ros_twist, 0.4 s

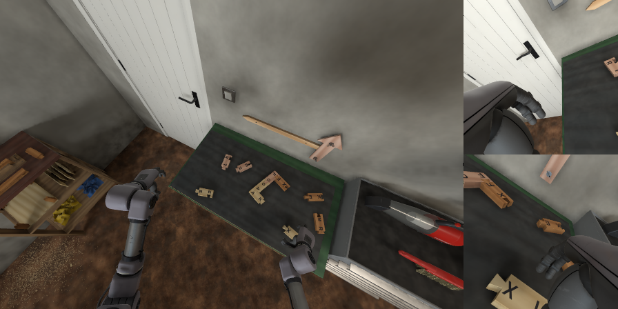R 217 -336 936, 0 0 -100, 74 -67 0, 65, tips 15 7 124, 24 87 125, 5 87 125, -11 40 66, -27 38 59. L 429 329 1151, 0 0 -100, -100 0 0, 66, tips 15 -6 124, 24 -87 125, 5 -87 125, -11 -40 66, -27 -38 59. Base. Head 0 63. Camera 223 0 1846, 45 0 -89, 0 -100 0

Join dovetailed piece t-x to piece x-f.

right_twist: {linear: {x: -0.002, y: 0.002, z: -0.037}, angular: {x: 0.00, y: 0.00, z: 0.00}}
right_gripper: {position: 0.056}
right_thumb: {thumb_x: 0.000, thumb_y: 0.016, thumb_z: 0.000}
right_index: {index_x: 0.000, index_y: -0.013, index_z: 0.000}
right_middle: {middle_x: 0.000, middle_y: -0.013, middle_z: 0.000}
right_ring: {ring_x: 0.000, ring_y: 0.000, ring_z: 0.000}
right_little: {little_x: 0.000, little_y: 0.000, little_z: 0.000}
left_twist: {linear: {x: 0.000, y: 0.000, z: 0.000}, angular: {x: 0.00, y: 0.00, z: 0.00}}
left_gripper: {position: 0.066}
left_thumb: {thumb_x: 0.000, thumb_y: 0.000, thumb_z: 0.000}
left_index: {index_x: 0.000, index_y: 0.000, index_z: 0.000}
left_middle: {middle_x: 0.000, middle_y: 0.000, middle_z: 0.000}
left_ring: {ring_x: 0.000, ring_y: 0.000, ring_z: 0.000}
left_little: {little_x: 0.000, little_y: 0.000, little_z: 0.000}
cmd_vel: {linear: {x: 0.000, y: 0.000}, angular: {z: 0.000}}
head: {pan: 0.00, tilt: 0.00}
